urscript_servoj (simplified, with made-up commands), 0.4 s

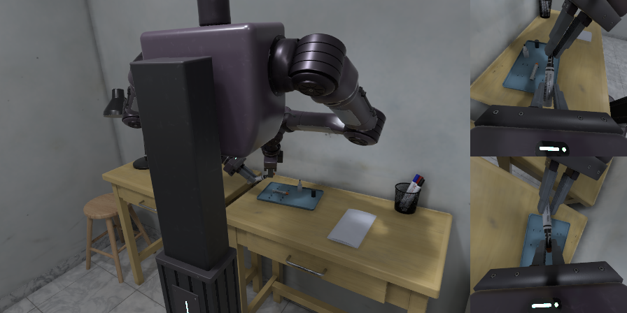R joints 50 16 -81 89 -55 -50 -155, 461 72 121, 37 21 -91, 84 34 42, 11. L joints 30 52 -62 81 -42 22 -160, 454 148 86, 12 -80 -59, -99 -16 1, 17. Torso joints 827. Base. Camera -581 -426 656, 79 50 -37, 51 -86 -7
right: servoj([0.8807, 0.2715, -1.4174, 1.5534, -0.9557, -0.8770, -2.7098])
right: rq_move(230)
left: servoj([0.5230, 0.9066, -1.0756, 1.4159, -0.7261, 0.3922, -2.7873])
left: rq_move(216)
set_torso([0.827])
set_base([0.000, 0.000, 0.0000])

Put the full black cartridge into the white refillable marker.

right: rq_move(200)
left: rq_move(255)
set_base([0.000, 0.000, 0.0001])
